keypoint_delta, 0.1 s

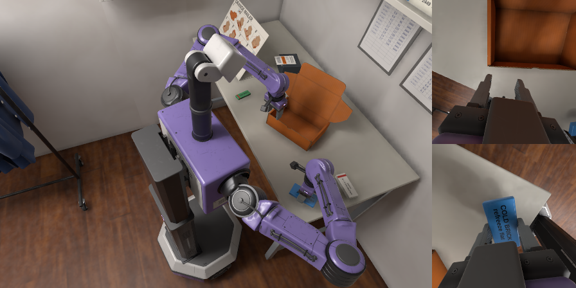R 375 1027 460, 0 100 1, -58 1 -82, 54. L 285 950 838, 14 98 11, 62 0 -78, 50. Base. Camera 1086, 1 82 57, 100 -1 0

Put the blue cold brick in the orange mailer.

R500476500493501491505500507 L500500500 B500500500
